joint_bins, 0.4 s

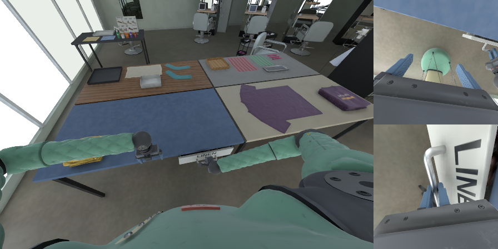R joints 41 51 -108 107 -7 -56 15, 508 -265 690, 55 0 -83, 83 0 55, 14. L joints 61 47 -97 130 56 -82 87, 481 120 973, 0 0 -100, 0 -100 0, 108. Torso joints 917. Base. Head -12 50. Camera 135 -17 1671, 62 -13 -77, -21 -98 0

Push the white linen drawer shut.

128 127 129 126 128 130 128 16 128 128 128 128 128 128 128 250 128 128 128 128 128 128
